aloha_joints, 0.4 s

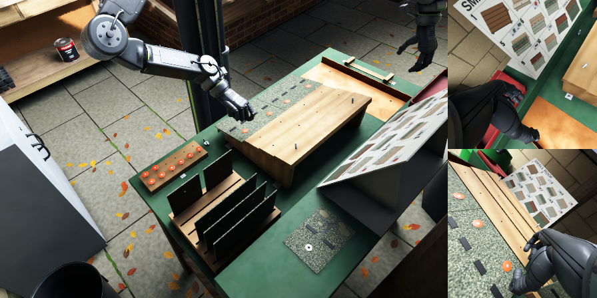R joints 44 66 -104 123 -22 -50 95, 368 -213 943, 19 0 -98, 94 28 18, 22, tips 13 15 90, 13 63 91, 5 37 62, -8 34 55, -18 33 50. L joints 55 33 -46 56 62 -74 -8, 615 279 1037, -34 0 -94, -88 34 32, 60, tips 12 -3 105, 18 -75 105, 3 -76 105, -10 -76 102, -23 -76 91. Torso joints 926. Base. Camera 892 -677 1625, -53 38 -76, 65 75 -8
[0.952, 0.575, -0.798, 0.985, 1.087, -1.286, -0.132, 0.75, 0.012, -0.003, 0.105, 0.018, -0.075, 0.105, 0.003, -0.076, 0.105, -0.010, -0.076, 0.102, -0.023, -0.076, 0.091, 0.766, 1.146, -1.823, 2.145, -0.392, -0.880, 1.661, 0.27, 0.013, 0.015, 0.090, 0.013, 0.063, 0.091, 0.005, 0.037, 0.062, -0.008, 0.034, 0.055, -0.018, 0.033, 0.050, 0.926, 0.000, 0.000, 0.000]

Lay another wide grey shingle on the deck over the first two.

[0.952, 0.574, -0.798, 0.985, 1.087, -1.286, -0.132, 0.74, 0.013, -0.004, 0.105, 0.018, -0.075, 0.105, 0.003, -0.076, 0.105, -0.010, -0.076, 0.102, -0.023, -0.078, 0.091, 0.774, 1.164, -1.819, 2.175, -0.376, -0.886, 1.644, 0.27, 0.013, 0.016, 0.090, 0.013, 0.063, 0.092, 0.005, 0.037, 0.062, -0.009, 0.033, 0.055, -0.017, 0.033, 0.049, 0.926, 0.000, 0.000, 0.000]
